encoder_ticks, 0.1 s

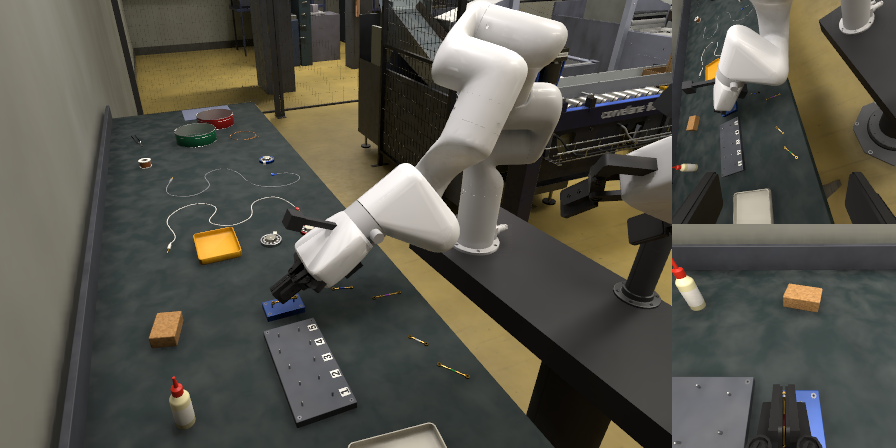R joints 63 25 -31 131 54 -29 -16, 625 -160 59, 84 -7 -54, -9 -100 -1, 2. L joints 13 -37 -8 133 41 76 -121, 374 162 286, 9 -71 -69, -85 31 -42, 89. Camera 815 417 529, -38 -78 -51, -89 45 -2
2760,2332,1695,3536,2664,1718,1865,2,2193,1626,1953,3560,2515,2913,672,89

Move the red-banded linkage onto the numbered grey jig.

2845,2401,1645,3444,2820,1763,1773,0,2193,1626,1953,3560,2515,2913,672,89
